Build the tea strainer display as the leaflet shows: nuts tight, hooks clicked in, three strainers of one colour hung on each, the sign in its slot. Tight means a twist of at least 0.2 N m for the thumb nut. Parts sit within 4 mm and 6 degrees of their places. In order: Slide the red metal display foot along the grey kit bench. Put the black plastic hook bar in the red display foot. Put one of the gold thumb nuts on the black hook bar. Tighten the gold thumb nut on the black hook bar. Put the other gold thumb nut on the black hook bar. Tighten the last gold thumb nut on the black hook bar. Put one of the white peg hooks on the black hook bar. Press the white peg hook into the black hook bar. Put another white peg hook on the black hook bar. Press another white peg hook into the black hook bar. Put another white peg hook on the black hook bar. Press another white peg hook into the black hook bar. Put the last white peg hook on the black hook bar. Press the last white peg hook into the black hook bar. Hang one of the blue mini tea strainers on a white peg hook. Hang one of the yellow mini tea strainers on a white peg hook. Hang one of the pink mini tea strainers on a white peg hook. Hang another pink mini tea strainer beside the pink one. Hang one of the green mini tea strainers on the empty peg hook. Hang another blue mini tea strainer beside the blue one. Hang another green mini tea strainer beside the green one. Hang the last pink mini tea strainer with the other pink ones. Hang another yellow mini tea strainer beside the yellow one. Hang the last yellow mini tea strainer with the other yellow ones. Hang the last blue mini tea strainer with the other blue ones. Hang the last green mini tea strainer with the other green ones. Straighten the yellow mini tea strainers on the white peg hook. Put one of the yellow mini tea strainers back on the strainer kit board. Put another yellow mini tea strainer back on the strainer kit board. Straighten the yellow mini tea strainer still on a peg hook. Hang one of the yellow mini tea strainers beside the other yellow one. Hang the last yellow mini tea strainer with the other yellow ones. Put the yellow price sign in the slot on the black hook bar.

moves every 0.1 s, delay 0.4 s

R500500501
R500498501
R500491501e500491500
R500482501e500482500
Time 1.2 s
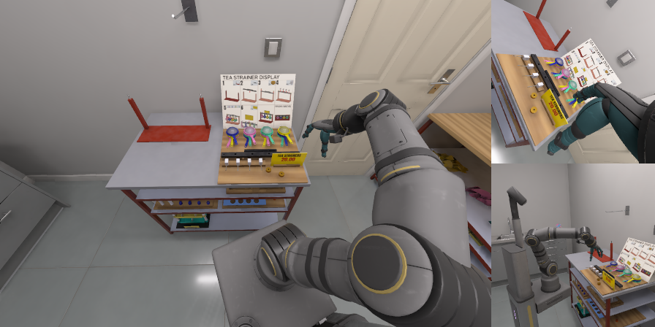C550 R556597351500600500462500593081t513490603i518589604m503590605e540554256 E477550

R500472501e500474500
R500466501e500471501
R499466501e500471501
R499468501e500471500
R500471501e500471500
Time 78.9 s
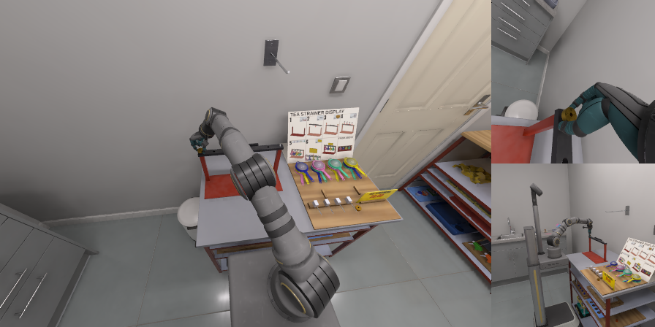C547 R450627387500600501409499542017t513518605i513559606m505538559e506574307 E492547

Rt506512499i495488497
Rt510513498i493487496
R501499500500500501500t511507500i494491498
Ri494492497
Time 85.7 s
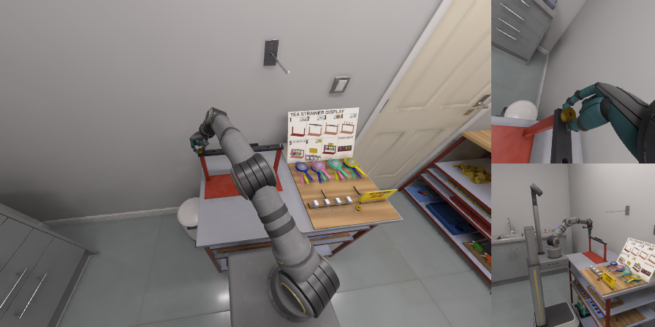C547 R450627387499600501409499542005t501526605i524550606m505538559e506574307 E492547

Ri497488496
Rt506499500i497501500
Rt504497500i498503500
Rt503495500i499504500
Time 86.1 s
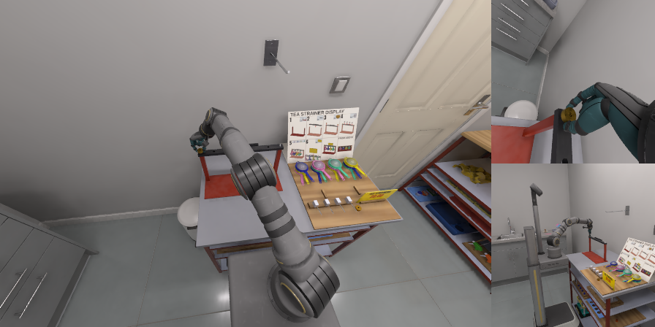C547 R450627388499600501409499542010t506523605i516554606m505538559e506574307 E492547

Rt499497500i503503500
Rt492500500i509500500
Rt486504500i514496500
Rt485507500i513493500
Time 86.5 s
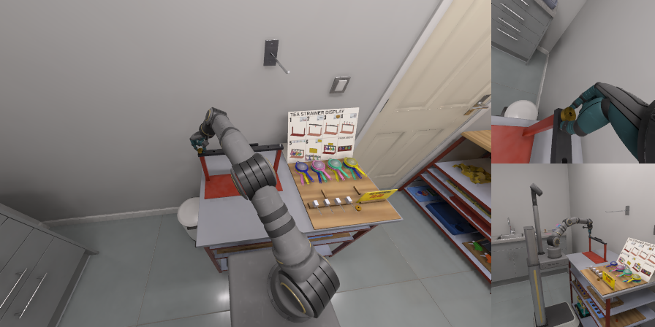C547 R450627387499600501409499542014t511520605i512557606m505538559e506574307 E492547

Rt492508499i507492499
Rt502511499i500490498
Rt509513499i494488497
Rt510511499i493488497
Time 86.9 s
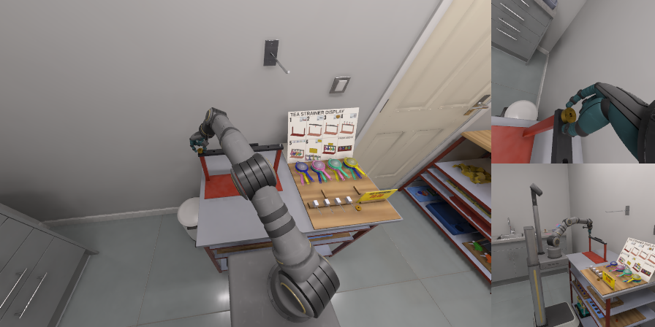C547 R450627387499600501409499542015t503520605i523557606m505538559e506574307 E492547

Rt511507500i494492497
Ri494492497
Rt511507499i493492496
Rt512507498i493492496
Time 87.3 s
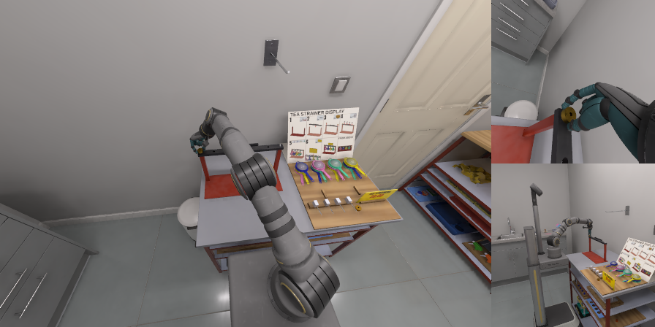C547 R450627387499600501409499542002t500528605i526549605m505538559e506574307 E492547

Rt512508497i493491496
Rt513509497i494491496
Rt513511497i495490496
Ri496489496
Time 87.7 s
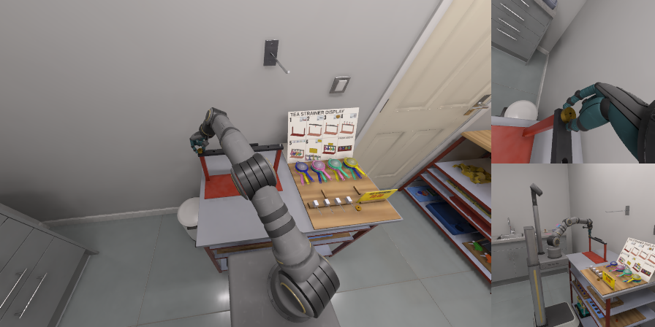C547 R450627387499600501409499542005t502526605i523551606m505538559e506574307 E492547

hold
Rt505498500i497502500
Rt504495500i499505500
Rt501496500i501504500
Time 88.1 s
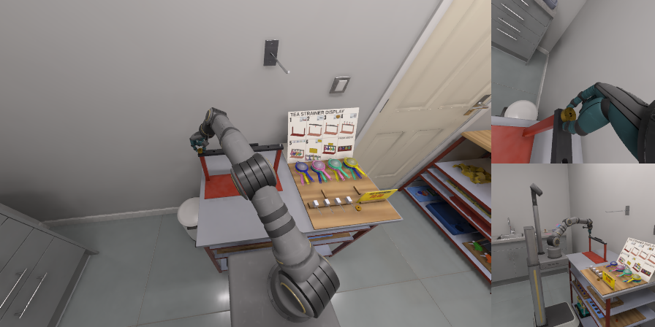C547 R450627387499600501409499542011t508523605i516554606m505538559e506574307 E492547

Rt494498500i506502500
Rt488502500i512498500
Rt484506500i514494500
Rt489508500i510493500
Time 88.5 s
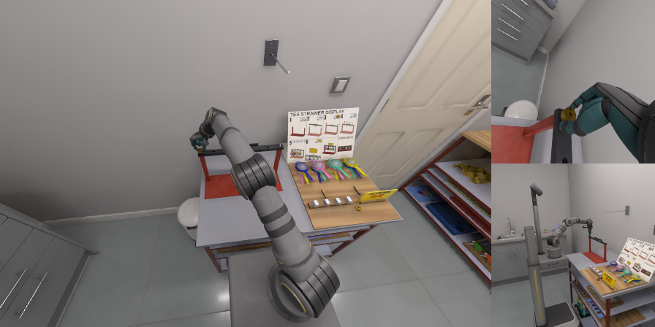C547 R450627387499600501409499542015t513520605i513557606m505538559e506574307 E492547

Rt497510499i502491499
Rt506512499i495488497
Rt510513498i492487496
Rt511507500i494491498
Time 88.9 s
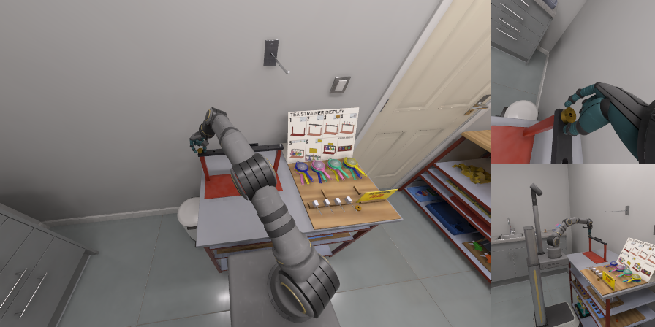C547 R450627387499600501409499542013t500521605i526556606m505538559e506574307 E492547

Ri495492497
Rt511506499i494492496
Rt512507498
Ri493491496
